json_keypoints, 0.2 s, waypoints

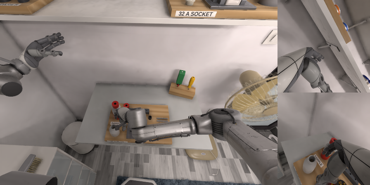R 453 155 136, -12 18 -98, 84 54 0, 72, tips 11 7 134, 25 95 135, 7 95 136, -11 44 71. L 584 396 541, 43 -90 10, -90 -43 -3, 104, tips 9 10 133, 25 -112 135, 7 -113 135, -11 -113 131. Camera 132 11 817, 63 7 -77, 11 -99 0
{"right": {"points": [467.5, 133.2, 253.0, 414.4, 130.2, 136.0, 492.0, 179.5, 135.7], "thumb": [11.5, 6.9, 133.6], "index": [25.3, 95.0, 135.1], "middle": [7.0, 95.2, 135.9], "ring": [-11.0, 43.8, 70.7]}, "left": {"points": [532.5, 503.7, 528.7, 528.3, 369.1, 538.7, 639.7, 422.8, 542.6], "thumb": [8.8, 9.9, 133.1], "index": [24.9, -112.5, 134.8], "middle": [6.5, -112.5, 135.3], "ring": [-11.4, -113.2, 131.3]}}

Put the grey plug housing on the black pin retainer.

{"right": {"points": [443.4, 197.8, 249.8, 403.0, 174.4, 130.1, 481.8, 221.5, 129.6], "thumb": [11.5, 6.8, 133.6], "index": [25.3, 94.8, 135.1], "middle": [7.0, 94.7, 135.0], "ring": [-11.0, 44.2, 70.0]}, "left": {"points": [531.9, 503.6, 529.1, 527.7, 369.0, 539.0, 639.1, 422.6, 543.1]}}
